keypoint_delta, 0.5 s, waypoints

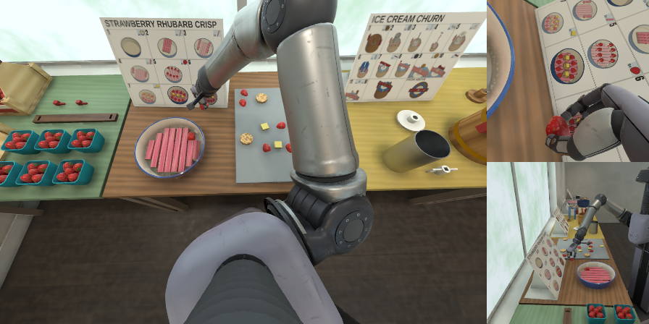R -161 501 456, 1 100 0, -63 1 77, 14, tips 13 21 105, 13 57 105, 6 37 57, -8 35 50. Base. Head -26 67. Camera 580, 0 92 39, 100 0 0

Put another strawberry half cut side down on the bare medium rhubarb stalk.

R405499445493501518499500483t502508499i501494499m500500500r500500500 B500500500 E500499
